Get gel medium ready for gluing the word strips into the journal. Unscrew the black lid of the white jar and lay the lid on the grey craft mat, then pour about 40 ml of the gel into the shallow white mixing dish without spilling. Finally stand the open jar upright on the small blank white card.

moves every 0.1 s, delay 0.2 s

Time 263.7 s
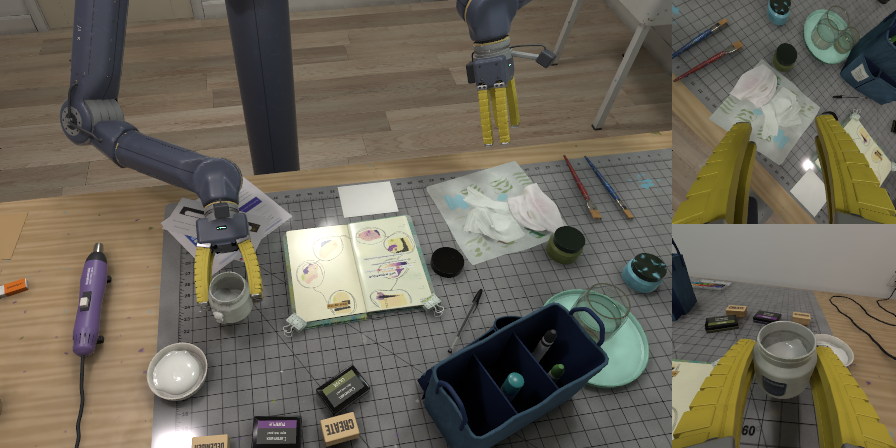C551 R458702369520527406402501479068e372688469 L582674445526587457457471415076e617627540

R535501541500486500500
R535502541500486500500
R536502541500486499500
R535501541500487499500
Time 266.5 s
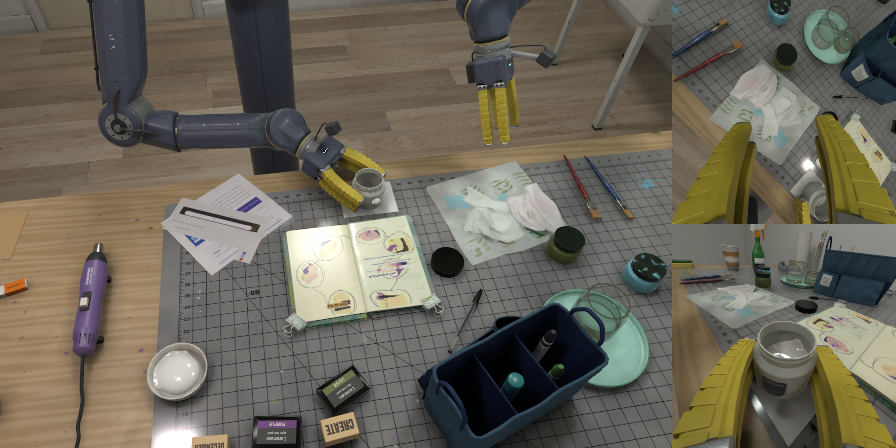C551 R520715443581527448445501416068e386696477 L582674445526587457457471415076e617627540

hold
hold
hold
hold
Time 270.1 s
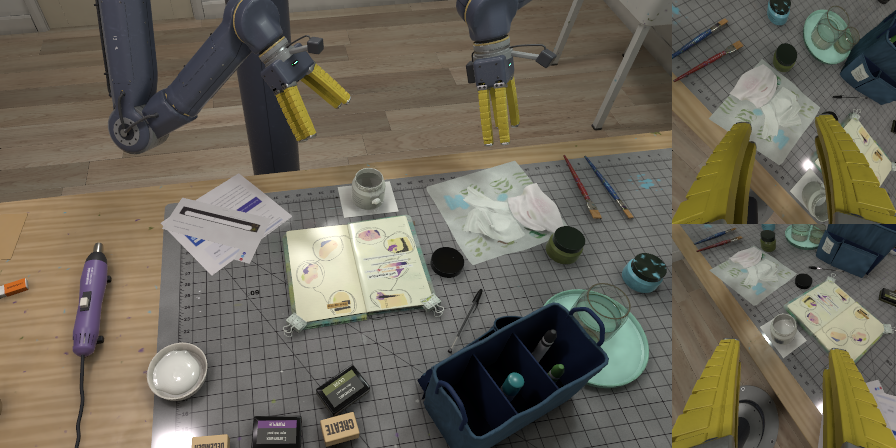C551 R497679458560570462446500416100e396692468 L582674445526587457457471415076e617627540

hold
hold
hold
hold
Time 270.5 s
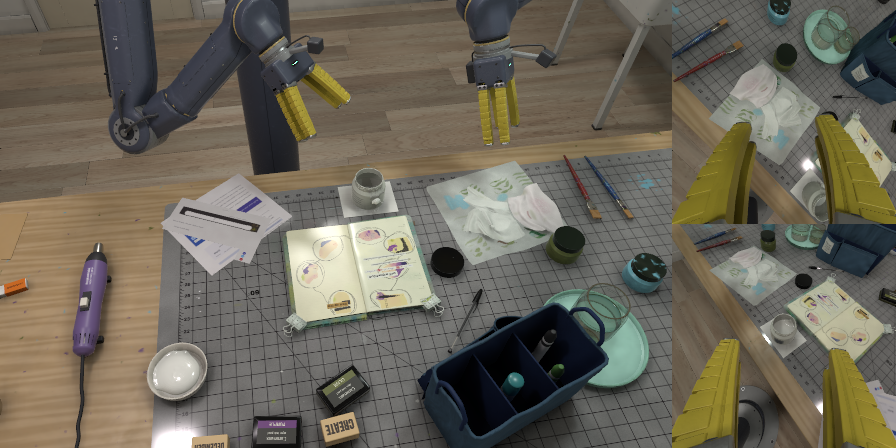C551 R497679458560570462446500416100e396692468 L582674445526587457457471415076e617627540

done
